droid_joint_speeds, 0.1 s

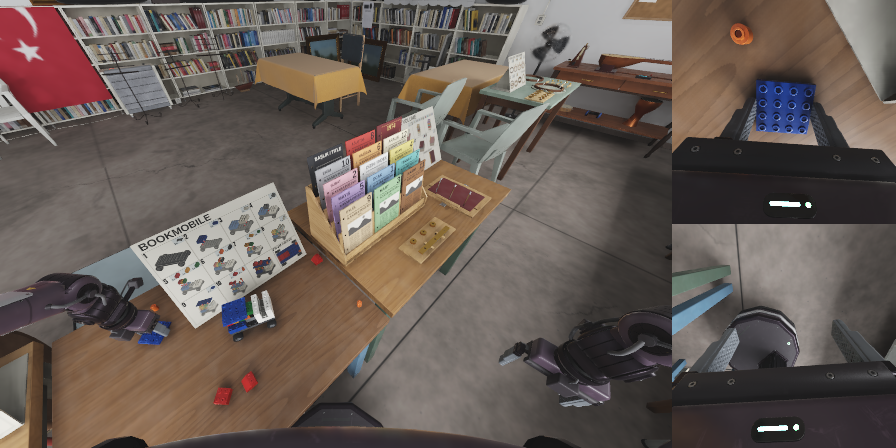R joints 62 109 -95 123 -58 -9 -39, 236 -450 104, -1 0 -100, -63 -77 0, 110. L joints 82 81 -123 82 -45 4 -89, 370 544 15, 7 -1 -100, -5 -100 0, 63. Torso joints 764. Base. Head 0 46. Camera 134 0 717, 70 0 -72, 0 -100 0

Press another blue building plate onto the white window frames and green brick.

[0.00, 0.00, 0.00, 0.00, 0.00, 0.00, 0.00, 0.00, 0.15, 0.20, 0.13, 0.22, -0.27, -0.13, 0.17, 0.52, 0.000, 0.000, 0.000, 0.00, 0.00, 0.00]
